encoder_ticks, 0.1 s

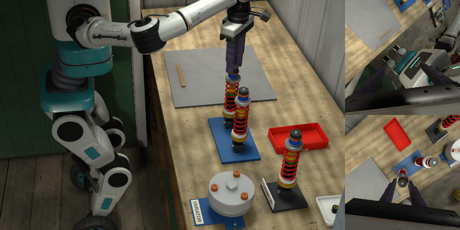R joints 120 54 -105 73 -76 104 -115, 507 -400 260, 0 0 -100, -71 -70 0, 42. L joints 144 35 -96 88 -20 104 -145, 276 92 466, -28 -31 -91, -51 -76 42, 128. Torso joints 345. Base. Camera 76 -1685 1124, 14 77 -62, 98 -18 -1
3408,2657,856,2884,1186,3227,739,42,3688,2441,953,3050,1819,3234,399,128,345,0,0,2048

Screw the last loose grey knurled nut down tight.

3407,2656,856,2884,1184,3228,439,42,3687,2442,953,3052,1819,3234,399,128,345,0,0,2048
